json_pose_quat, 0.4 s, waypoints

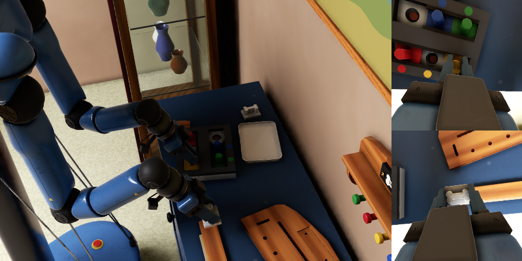R 479 -343 104, 58 1 -82, 3 -100 0, 49. L 478 -78 56, 48 -5 -87, -10 -99 0, 19. Base. Camera 336 -1272 1198, 10 75 -65, 98 -20 -8
{"right": {"position": [0.479, -0.343, 0.104], "rotation": [0.003, -0.953, -0.014, -0.302], "gripper": 0.049}, "left": {"position": [0.478, -0.078, 0.056], "rotation": [0.013, 0.967, -0.050, 0.250], "gripper": 0.019}, "base": [0.000, 0.000, 0.000]}

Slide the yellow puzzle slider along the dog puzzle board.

{"right": {"gripper": 0.039}, "left": {"position": [0.479, -0.074, 0.056], "rotation": [0.014, 0.968, -0.051, 0.247], "gripper": 0.000}}
